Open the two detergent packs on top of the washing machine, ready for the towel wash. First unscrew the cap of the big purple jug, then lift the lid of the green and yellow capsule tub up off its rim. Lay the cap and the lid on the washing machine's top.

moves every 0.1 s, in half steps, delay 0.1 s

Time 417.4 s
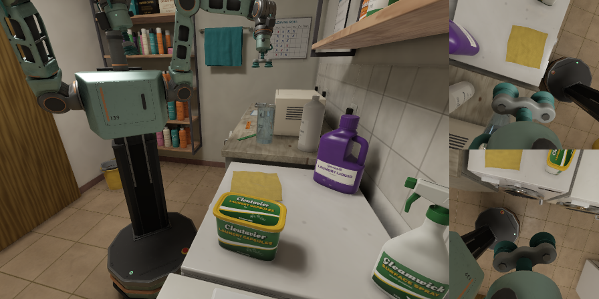C523 R438494401519598503522499403040e356449419 L534503460498597476401502516040e465445483

hold
R499500498 L502504496501506497500
L506510494503514494500e495502491
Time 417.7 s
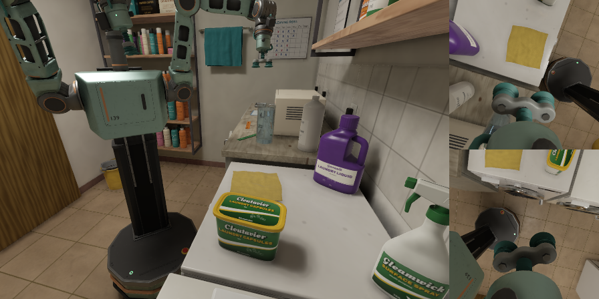C523 R438494400519598503522499402040e356449419 L534503460499597476402503518040e465446482

L514520488510528485500e494508469
R500500500 L523532480517544477500
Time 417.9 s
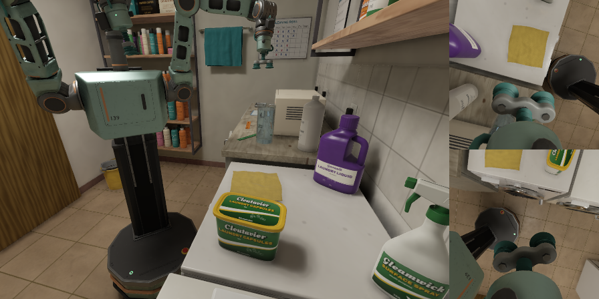C523 R438494401519598503522499402040e356449419 L536505459501598479404507526040e465446480

L533546470525564472500
L541558463532580468500
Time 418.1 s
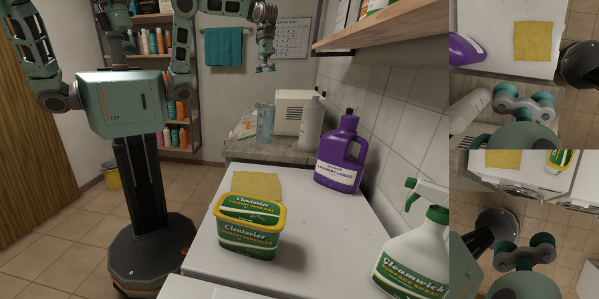C523 R438494401519598503522498402040e356449419 L539510456507599487413513547040e464450470

L546564460539590468500
L547566462545592470500e491590379
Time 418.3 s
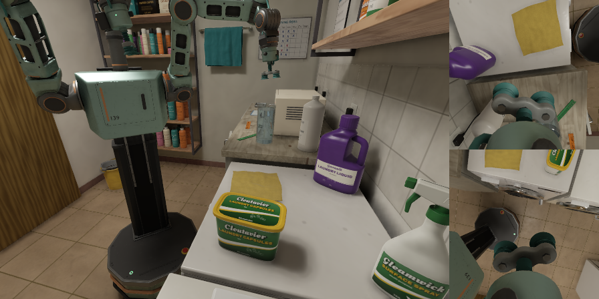C523 R438495400519598503522499402040e356449419 L544516451516599497434513574040e464458457

L546566464552592475500e492602385
L546566464555592480500e493608398
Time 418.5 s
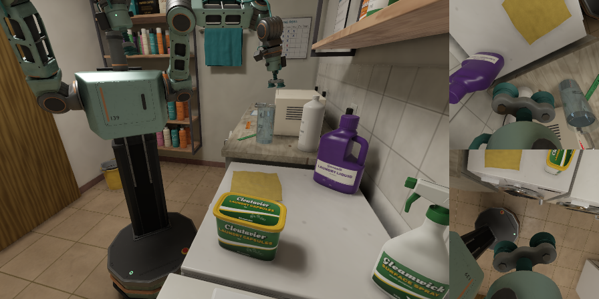C523 R438494401519598503522499402040e356449419 L549524448526596508463502593040e463468445

L547566462561590486500
L546568464564586491500
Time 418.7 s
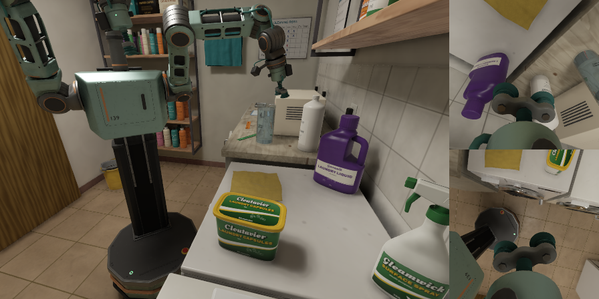C523 R438494400519598503522499402040e356449419 L554531443536592518495482598040e463480436

L546568464569582495500
L546568467573578500500e501626444
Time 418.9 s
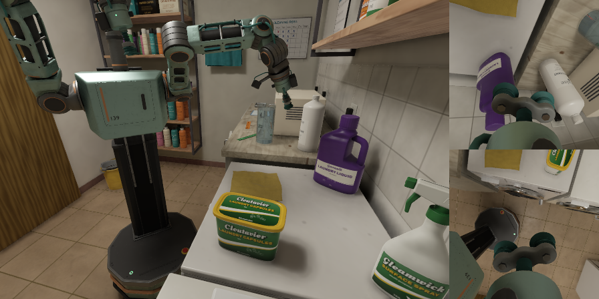C523 R438494400519598503522499402040e356449419 L559538440544585528523459588040e463491429

L546568467576576505500e506636453
L545570470579572510500
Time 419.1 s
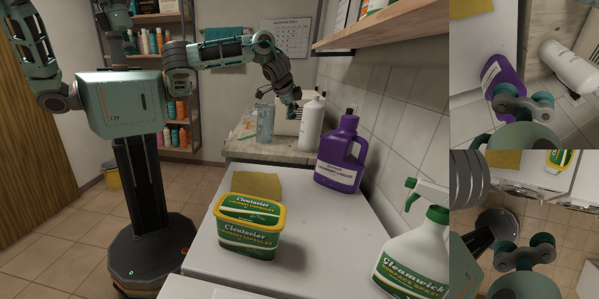C523 R438494400519598503522499402040e356449419 L564545436552576538546438564040e463506424

L545570470583566513500
L544570473587560515500
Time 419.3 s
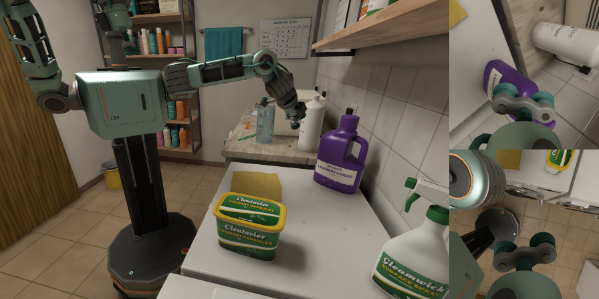C523 R438494400519598503522499402040e356449419 L569553433559567545560426530040e465518422

L542570476590556520500
L541570479592550524500
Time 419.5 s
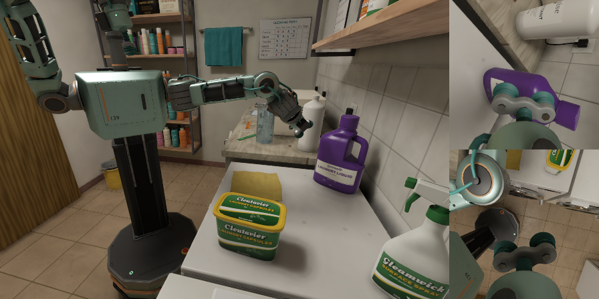C523 R438494400519598503522499402040e356449419 L573560430565555553568427492040e467530422

L540574482593544525500
L540574486594536527500e552596530
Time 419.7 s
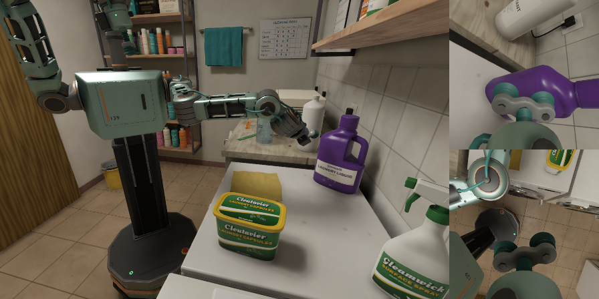C523 R438494400519598503522499402040e356449419 L578568428569542559570443457040e471541424

L535568494587528527500
L528560500574520525500
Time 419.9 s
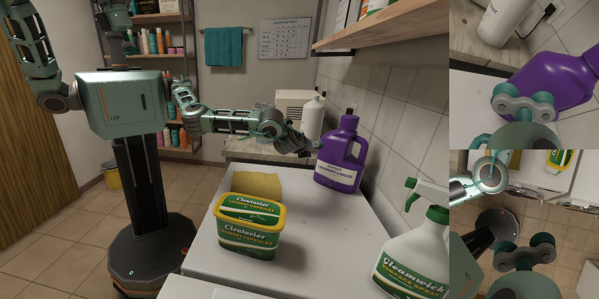C523 R438494400519598503522499402040e356449419 L581574427572532562570462439040e474545425

L520544503554514518500
L512530505535508512500
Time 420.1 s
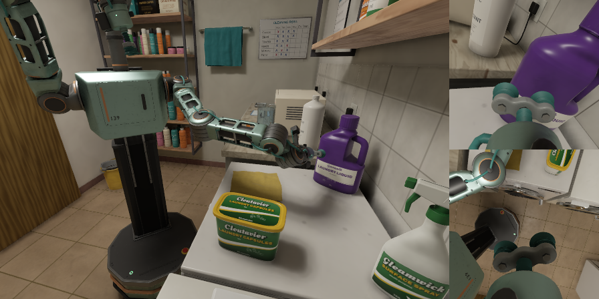C523 R438494400519598503522499402040e356449419 L584581427574521564567488427040e482553431

L505514504517504506500
hold
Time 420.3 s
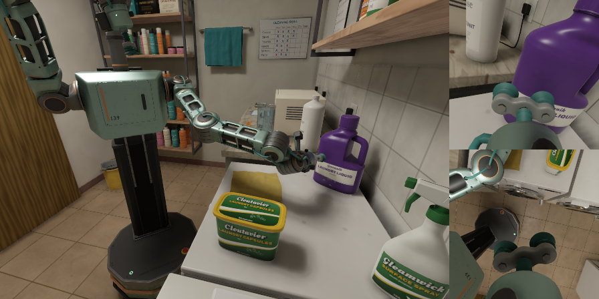C523 R438494400519598503522499402040e356449419 L585583428574518565566496425040e484555432

hold
L500498500500500500500
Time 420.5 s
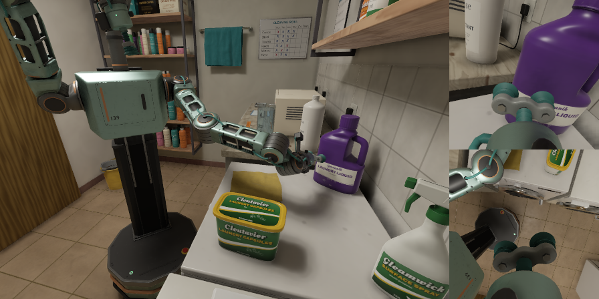C523 R438494400519598503522499402040e356449419 L585583428574517565566496425040e483555432

hold
L501500502
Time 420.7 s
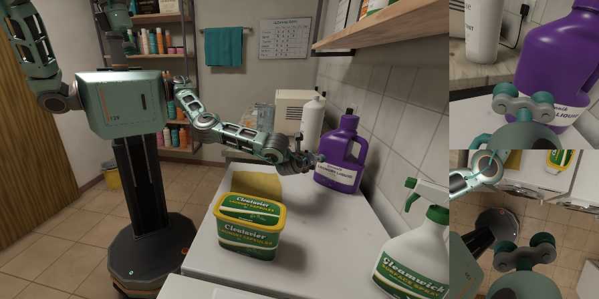C523 R438494400519598503522499402040e356449419 L585583428574517565566497425040e484555432

L507502505502500496500
L515504510507500492500
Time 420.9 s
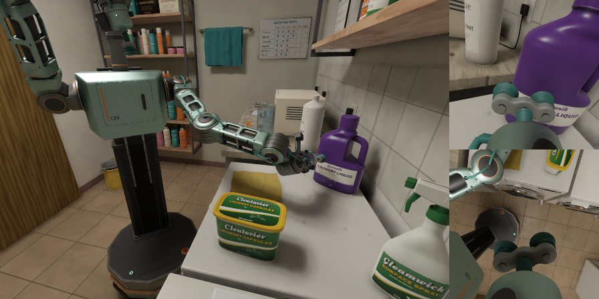C523 R438494400519598503522499402040e356449419 L585583428574516565566497425040e484555432

L527508519513500486500
L535510526515500482460
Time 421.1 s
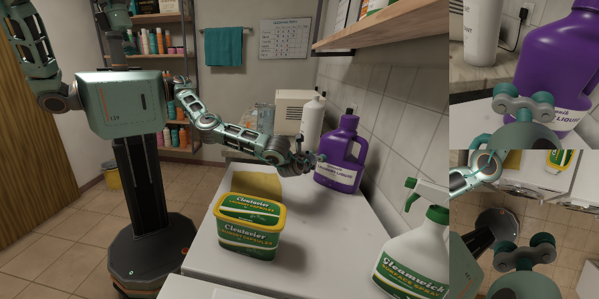C523 R438494400519598503522499402040e356449419 L588583430575510565566497425040e487557434

L535508526511500487500
L528504521
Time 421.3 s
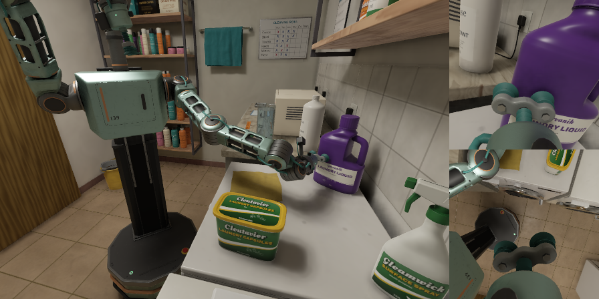C523 R438494400519598503522499402040e356449419 L592584432575503566566496425040e491559437

L519500517
L514498513502500499500
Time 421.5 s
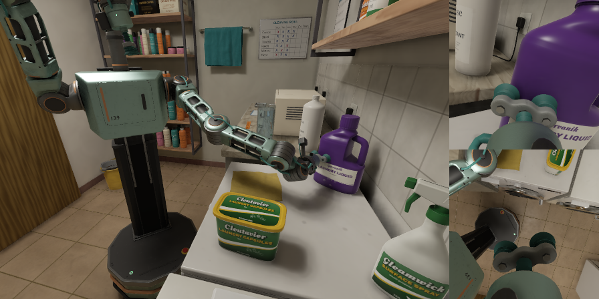C523 R438494400519598503522499402040e356449419 L594585434576503565565497424000e492559438

L509498508
hold
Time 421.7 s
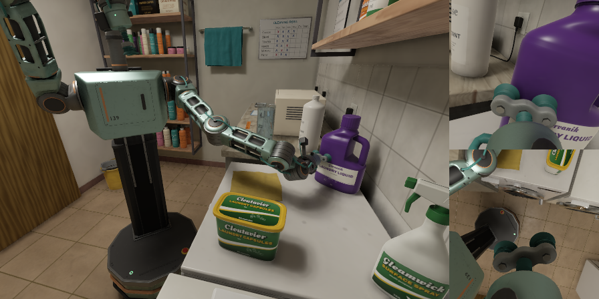C523 R438494400519598503522499402040e356449419 L595585434577502564564497423000e492560439

hold
hold
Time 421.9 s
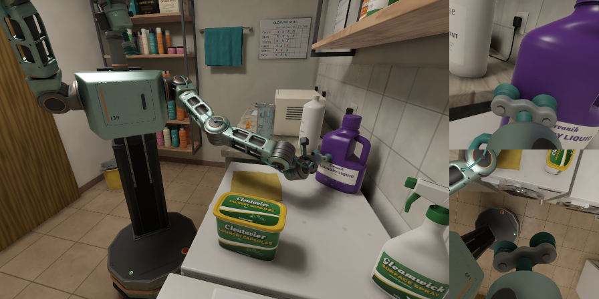C523 R438494400519598503522499402040e356449419 L595585434577502564564497423000e492560439

hold
hold
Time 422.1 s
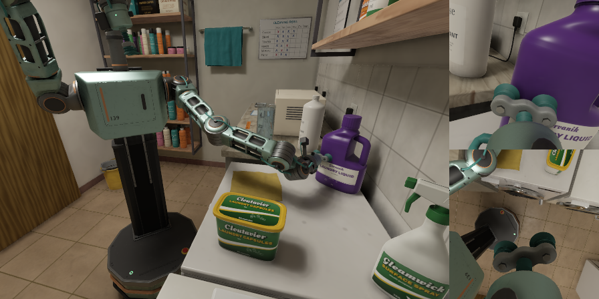C523 R438494400519598503522499402040e356449419 L595585434577502564564497423000e492560439

L496498509
L494498510
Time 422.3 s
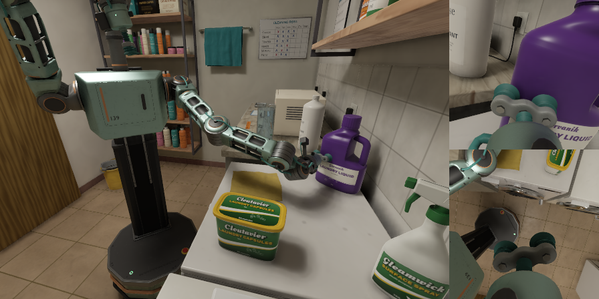C523 R438494400519598503522499402040e356449419 L595585434577502564564497423000e492560439

hold
L496496509
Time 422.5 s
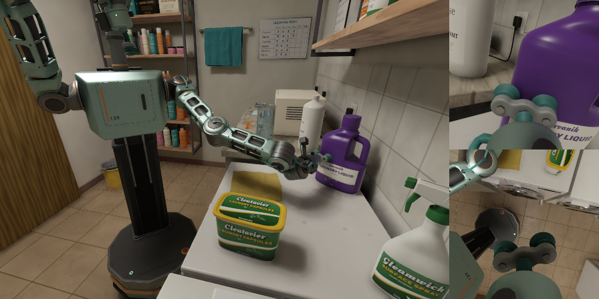C523 R438494400519598503522499402040e356449419 L595585435577502564564497423000e491561439

hold
hold
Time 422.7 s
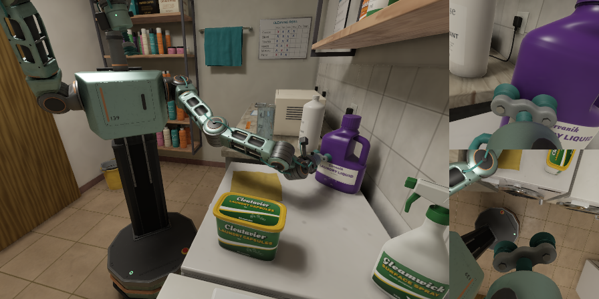C523 R438494400519598503522499402040e356449419 L595585435577502564564497423000e491561439

L497496506499494498500
Le492494493
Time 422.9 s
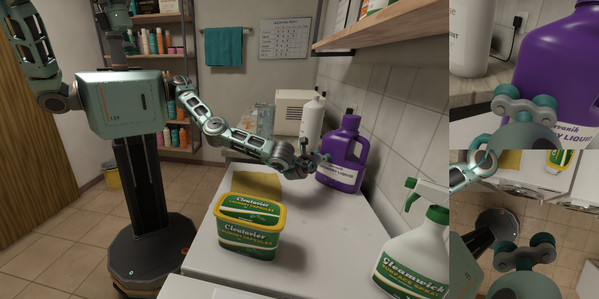C523 R438494400519598503522499402040e356449419 L595585435577502564564497423000e491561439

Le480496486
Le479492484
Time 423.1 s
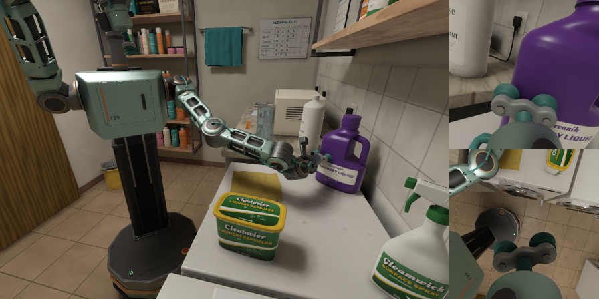C523 R438494400519598503522499402040e356449419 L595585435577502563563497423000e488562437

Le485488486
Le489484488
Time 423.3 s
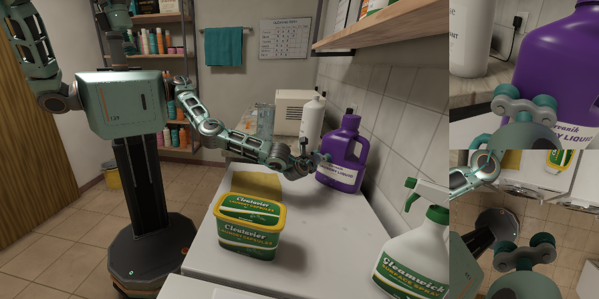C523 R438494400519598503522499402040e356449419 L595585435577502563564497423000e485562435

hold
Le501482495
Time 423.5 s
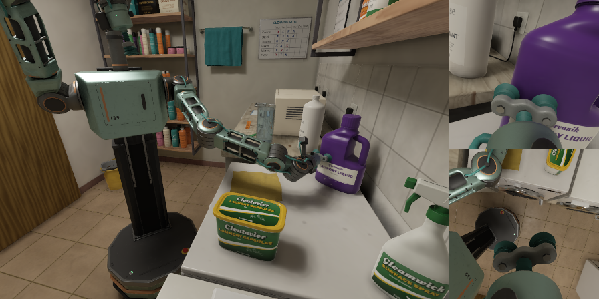C523 R438494400519598503522499402040e356449419 L595585435577502563564497423000e484561434

L498496504
Le513482499
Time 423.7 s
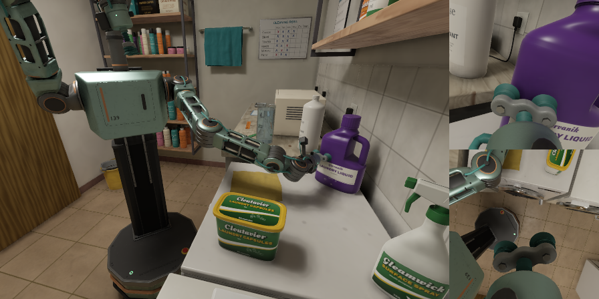C523 R438494400519598503522499402040e356449419 L595585435577502563564497423000e483559433

L498496504
Le527488510
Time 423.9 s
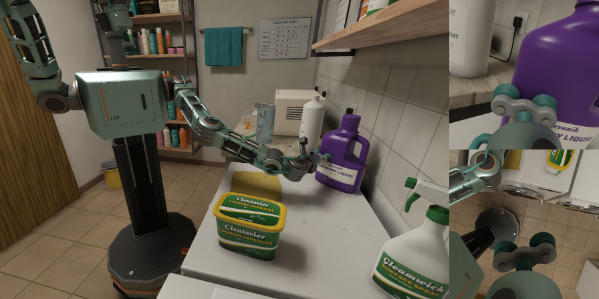C523 R438494400519598503522499402040e356449419 L595585435577502563563497423000e484558433

Le531492514
L498496504500492500500e534500520
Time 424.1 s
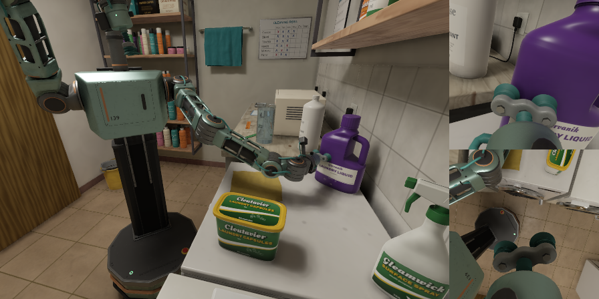C523 R438494400519598503522499402040e356449419 L595585435577502563563497423000e486557434

Le538510527
Le541516532
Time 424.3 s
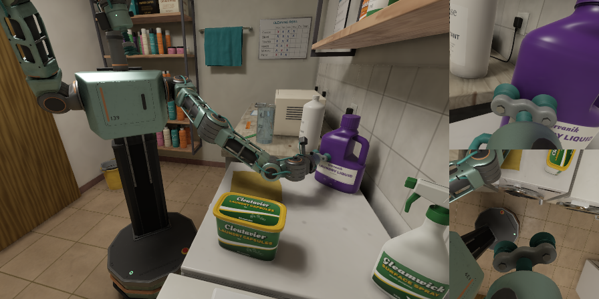C523 R438494400519598503522499402040e356449419 L595585435577502564564497423000e489557435

Le542526538
L497496506e536526535
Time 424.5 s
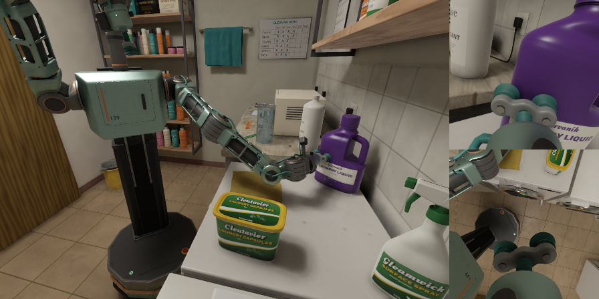C523 R438494400519598503522499402040e356449419 L595585435577502564564497423000e492558438

L494496510497496499500e515508514
L487494514497500499500e496476489
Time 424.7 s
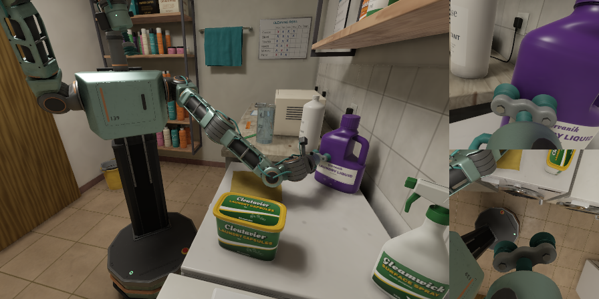C523 R438494400519598503522499402040e356449419 L595585435578502563563497422000e494559440

L475494517497504499500
L462494517498510501500
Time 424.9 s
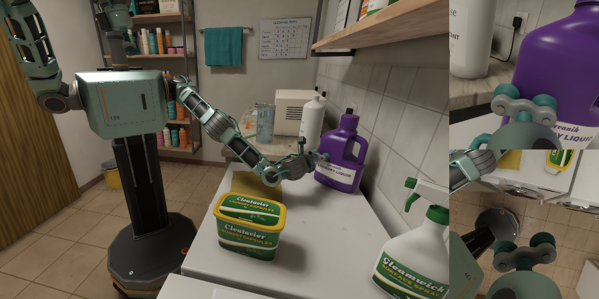C523 R439495400519598503522499402040e356449419 L593585436580502560560497420000e492553436

L451494519498514504500
L445492517498516504500
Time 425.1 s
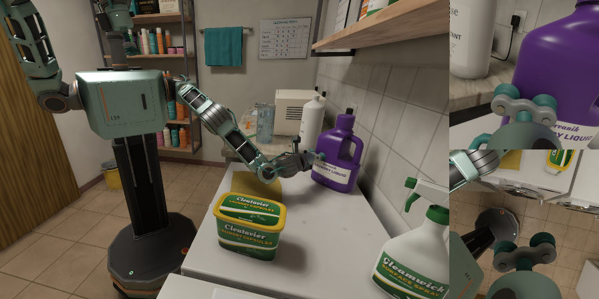C523 R439495400519598503522499403040e356449419 L589585438584503554554497416000e489542431

L445492517498518504500
L448492518498518501500
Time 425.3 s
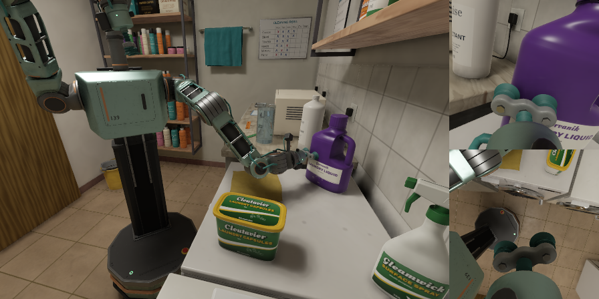C523 R438495400519598503522499402040e356449419 L585585440587505548548497413000e487537430

L450494517498518501500
L450494517498518501500
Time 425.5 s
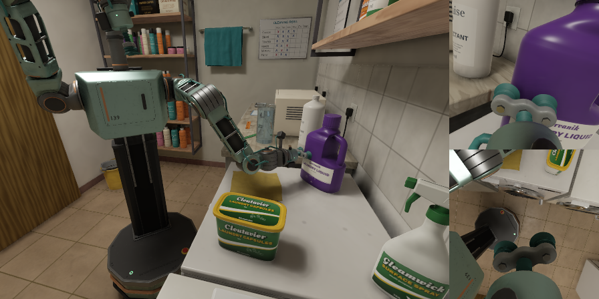C523 R438495400519598503522499402040e356449419 L578585442593505538538497407000e482528427

L451494519500518500500
L453494518499518498500e480480493
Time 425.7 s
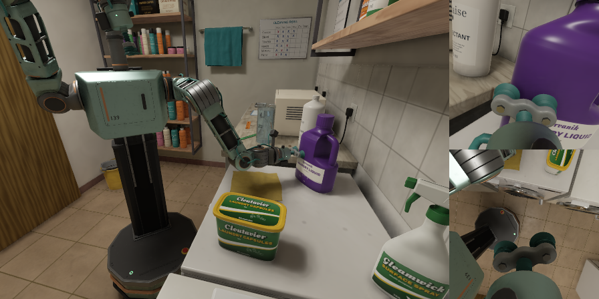C523 R438494400519598503522499402040e356449419 L573585444596505529529497404000e479525425

L454494517499516498500e483486494
Re501500502 L457494518501516497500e489494497
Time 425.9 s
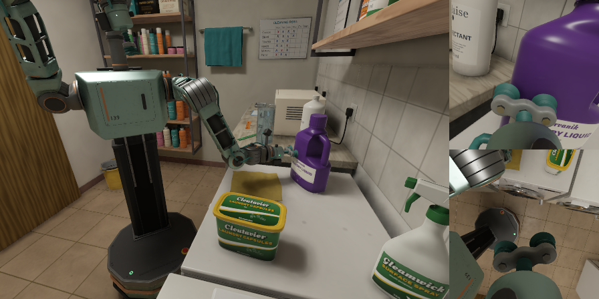C523 R439494400519598503522499402040e356448419 L568585445598505521521497402000e477524425

L461494516500514496500e492504498
L467496512500510496500e488506495
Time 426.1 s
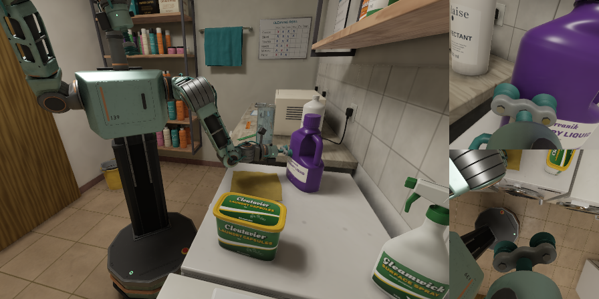C523 R438495400519598503522499402040e356449419 L564585447599504513513497401000e476524424

L479494507500504496500e488508495
L490494506499500498500
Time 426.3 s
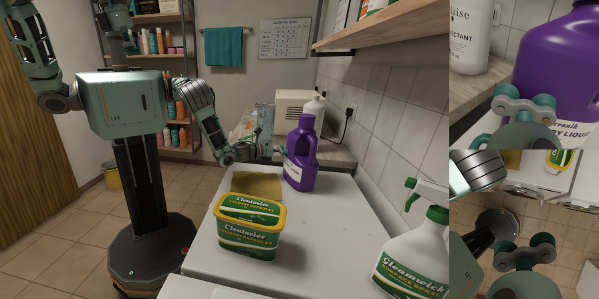C523 R438494400519598503522499402040e356449419 L562585448600502509509497400000e474526424

L495494503
hold
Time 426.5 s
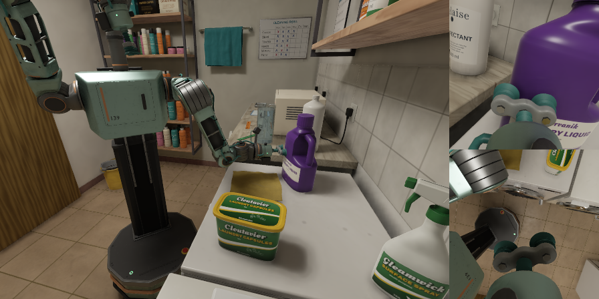C523 R438495400519598503522499402040e356449419 L561585448600502508509497400000e474526424

hold
hold
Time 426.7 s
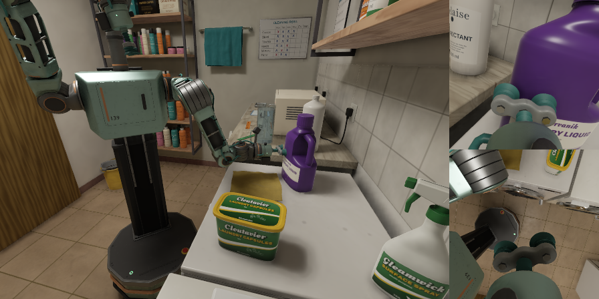C523 R438494400519598503522499402040e356449419 L561585448600502509509497400000e474526424

L497496502499496498530
hold
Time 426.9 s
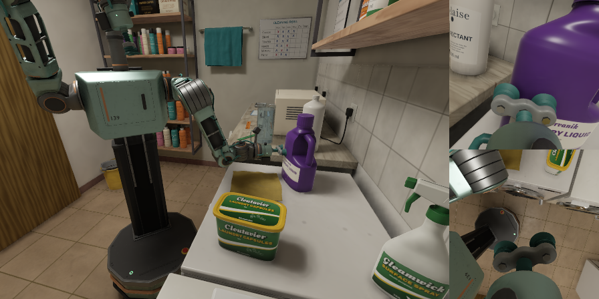C523 R438494400519598503522499402040e356449419 L561585448600502508508497400000e474526424

hold
hold
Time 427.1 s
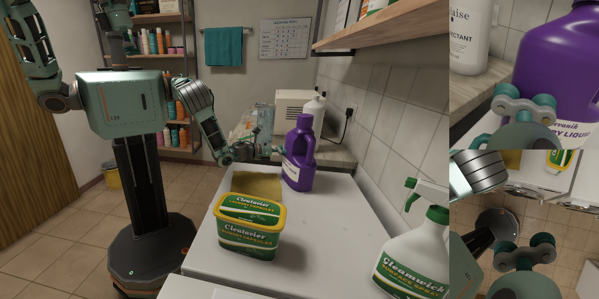C523 R438494400519598503522499402040e356449419 L561585448600502508508497400000e474526424

hold
hold
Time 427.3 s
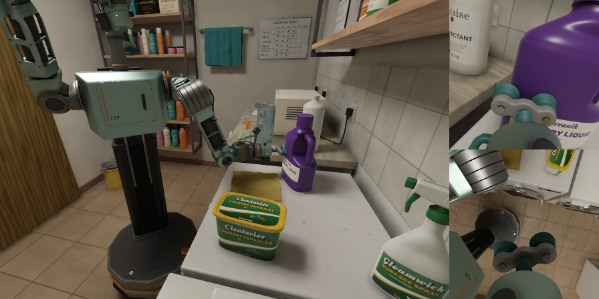C523 R438494400519598503522499402040e356449419 L561585448600502508508497400000e474526424

L498496501
hold
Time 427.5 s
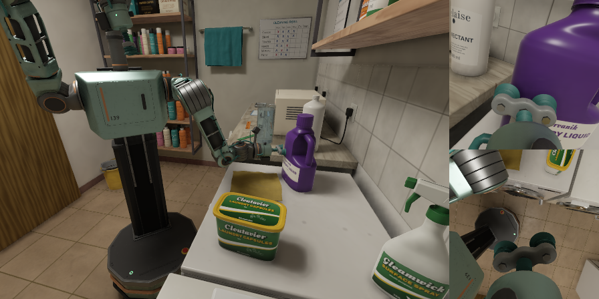C523 R438494401519598503522499402040e356449419 L561584448600501509509497401040e474526424

hold
hold
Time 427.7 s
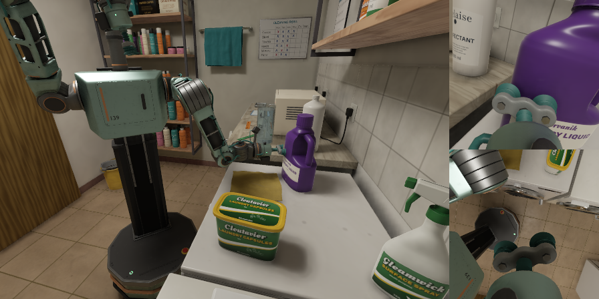C523 R438494400519598503522499402040e356449419 L561584448599501510510497401040e474526424

hold
hold
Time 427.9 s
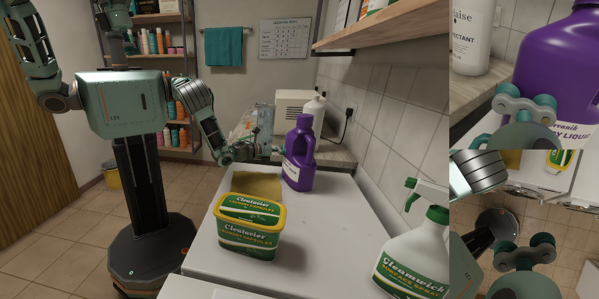C523 R438494400519598503522499402040e356449419 L561585448599502510510497401040e474526424

L490496499498500501500
L480494497498500504500
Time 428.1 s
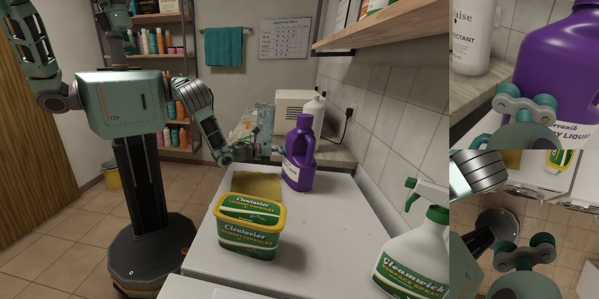C523 R438494400519598503522499402040e356449419 L560584448599502510510496401040e474525424

L472484495497504511500
L470472492495508519500
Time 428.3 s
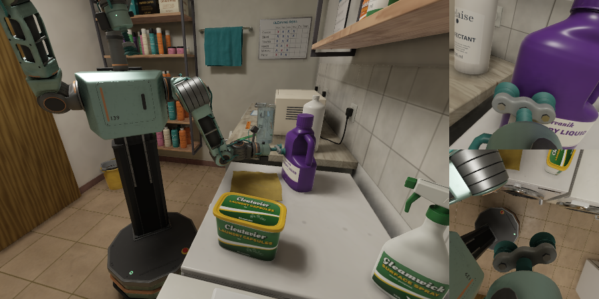C523 R438494400519598503522499402040e356449419 L558583448599505509509496401040e472522423

L474456492493514527500
L482446492490516535500
